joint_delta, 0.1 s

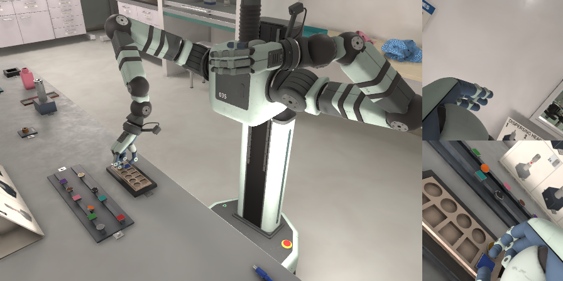R joints 125 34 35 130 40 34 -2, 454 -176 20, 1 10 -100, 100 -8 0, 9, tips 15 24 91, 15 53 92, 6 37 57, -8 35 51. L joints 152 87 83 131 45 -3 32, 420 214 479, 37 -93 -4, -93 -37 -2, 81, tips 13 10 103, 18 -89 104, 3 -89 105, -11 -90 102. Torso joints 618. Base. Camera 926 651 670, -63 -58 -52, -68 73 0

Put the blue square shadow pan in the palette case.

R500500500500500501500503t500497500i500503500m500500501r500499501
